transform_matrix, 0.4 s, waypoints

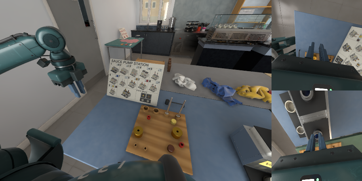R 421 -594 216, 0 1 -100, 100 -4 0, 12. L 327 352 260, 0 0 -100, 100 -4 0, 17. Base. Camera 111 26 518, 74 24 -63, 30 -95 0
right matrix: 0.038 0.999 0.003 0.421 0.999 -0.038 0.005 -0.594 0.005 0.003 -1.000 0.216; gripper: 0.012
left matrix: 0.039 0.999 0.000 0.327 0.999 -0.039 -0.002 0.352 -0.002 0.000 -1.000 0.260; gripper: 0.017
base: 0.000 0.000 0.000

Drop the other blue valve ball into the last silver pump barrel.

right matrix: 0.038 0.999 0.006 0.427 0.999 -0.038 -0.006 -0.615 -0.006 0.007 -1.000 0.213; gripper: 0.000
left matrix: 0.038 0.999 0.000 0.327 0.999 -0.038 -0.002 0.352 -0.002 0.000 -1.000 0.260
